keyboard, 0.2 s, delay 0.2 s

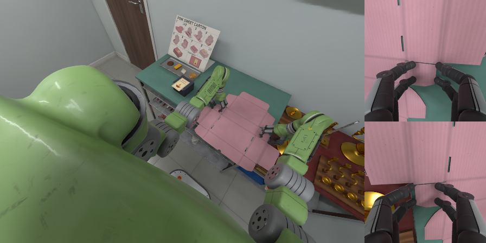R 512 687 281, -16 98 13, -76 -21 62, 41, tips 18 -29 147, 18 28 147, -18 28 147, -18 -28 146. L 243 687 503, 16 98 -13, -76 21 62, 39, tips 18 28 146, 18 -27 147, -18 -27 147, -18 28 147. Base. Camera 1507, 0 87 49, 100 0 0

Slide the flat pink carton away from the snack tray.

R> a11 r33 s5 k3 e1 l4 x1 ring 0 2 0 L> d6 r32 s10 i1 j2 z31 thumb 0 12 0 index 0 -11 0 middle 0 -11 0 ring 0 11 0
